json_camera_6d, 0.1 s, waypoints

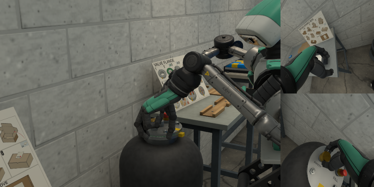R 63 120 1477, 3 97 25, -92 -7 39, 33, tips 15 23 124, 24 71 125, 5 71 125, -10 43 56, -22 42 51. L 47 109 889, 3 96 26, 98 1 -18, 44, tips 15 -17 125, 24 -76 125, 6 -77 125, -10 -40 66, -22 -39 60. Base. Camera 567, -3 -97 -26
{"right": {"position": [0.063, 0.120, 1.477], "rotation": [-0.400, 0.245, -0.883, -0.916, -0.075, 0.394], "gripper": 0.033, "thumb": [0.015, 0.023, 0.124], "index": [0.024, 0.071, 0.125], "middle": [0.005, 0.071, 0.125], "ring": [-0.010, 0.043, 0.056], "little": [-0.022, 0.042, 0.051]}, "left": {"position": [0.047, 0.109, 0.889], "rotation": [0.177, -0.264, 0.948, 0.984, 0.013, -0.180], "gripper": 0.044, "thumb": [0.015, -0.017, 0.125], "index": [0.024, -0.076, 0.125], "middle": [0.006, -0.077, 0.125], "ring": [-0.010, -0.040, 0.066], "little": [-0.022, -0.039, 0.060]}, "base": [0.000, 0.000, 0.000]}

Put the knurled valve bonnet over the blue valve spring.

{"right": {"position": [0.063, 0.120, 1.478], "rotation": [-0.959, 0.105, -0.263, -0.281, -0.244, 0.928], "gripper": 0.018, "thumb": [0.017, 0.040, 0.120], "index": [0.023, 0.062, 0.123], "middle": [0.005, 0.062, 0.122], "ring": [-0.011, 0.044, 0.055], "little": [-0.021, 0.041, 0.051]}, "left": {"position": [0.047, 0.110, 0.890], "rotation": [0.183, -0.266, 0.947, 0.983, 0.017, -0.185], "gripper": 0.044, "thumb": [0.015, -0.017, 0.125], "index": [0.024, -0.076, 0.125], "middle": [0.006, -0.077, 0.125], "ring": [-0.010, -0.040, 0.067], "little": [-0.021, -0.040, 0.059]}, "base": [0.000, 0.000, 0.000]}
